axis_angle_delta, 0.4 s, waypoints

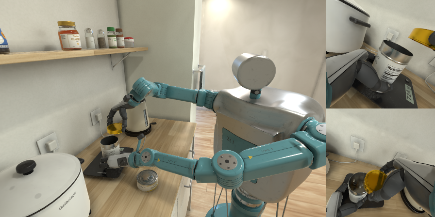R 612 -302 187, 29 15 -94, 47 -88 0, 77, tips 15 2 124, 21 94 126, 4 94 125. L 655 -270 54, 9 -90 -43, -100 -9 -1, 70, tips 16 -5 125, 21 -90 125, 4 -90 125. Camera 724 397 533, -42 -83 -36, -89 46 -2

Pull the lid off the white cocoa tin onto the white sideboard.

right position: -7.5 0.1 -5.0; rotation: -0.06 0.13 0.99 9.8; gripper: 6.2; thumb: 0.3 4.1 -0.6; index: -0.1 -2.7 -0.1; middle: 0.1 -1.4 -0.1
left position: 0.1 0.1 -0.2; rotation: 0.38 0.92 0.11 0.4; gripper: 5.5; thumb: 0.2 -4.0 -0.7; index: -0.1 2.6 -0.2; middle: 0.0 1.4 -0.2
